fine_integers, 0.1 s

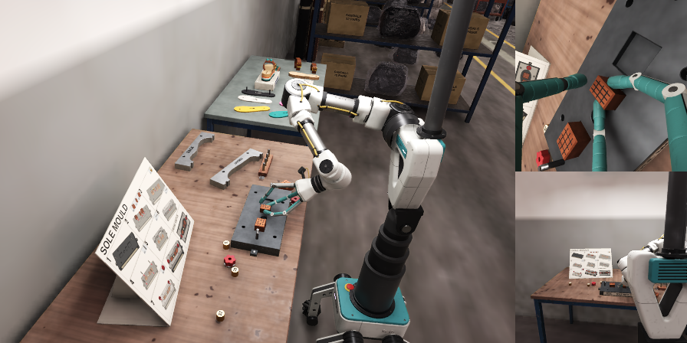R 507 16 55, 79 -7 -61, -61 8 -79, 28, tips 0 -26 199, 15 7 200, -17 7 201. Base. Camera 527 1080 900, 2 -84 -55, -100 -6 7
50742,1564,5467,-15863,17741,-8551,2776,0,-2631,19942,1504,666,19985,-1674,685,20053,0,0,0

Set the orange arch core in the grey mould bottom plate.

50786,1604,5375,-15869,17740,-8553,1271,0,-2567,19946,-534,266,19286,266,258,19450,-2,16,2
